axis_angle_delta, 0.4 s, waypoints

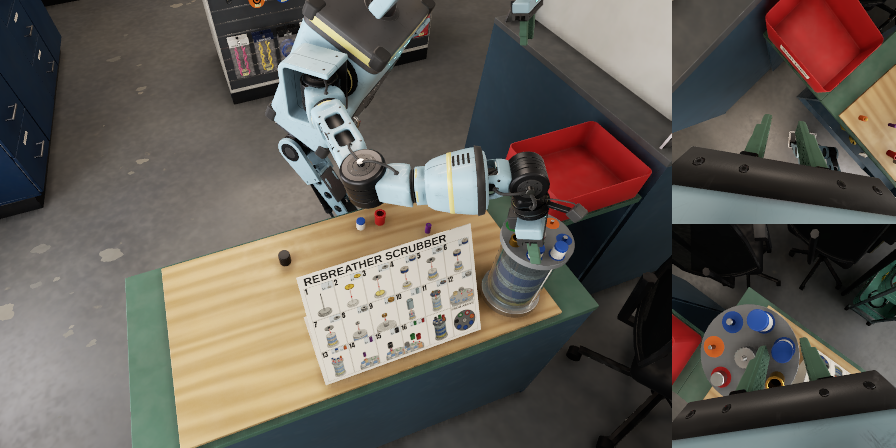R 675 -388 292, 36 4 -93, 11 -99 0, 44. L 453 311 374, 25 -4 -97, -14 -99 0, 34. Base. Camera 597 -1059 1084, -34 53 -78, 87 49 -5

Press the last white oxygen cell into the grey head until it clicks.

right position: -4.2 1.5 6.9; rotation: 0.06 1.00 0.04 1.2
left position: -0.9 -7.0 3.6; rotation: -0.02 -0.89 -0.45 0.1; gripper: 4.4
base: 0.0 0.0 0.0
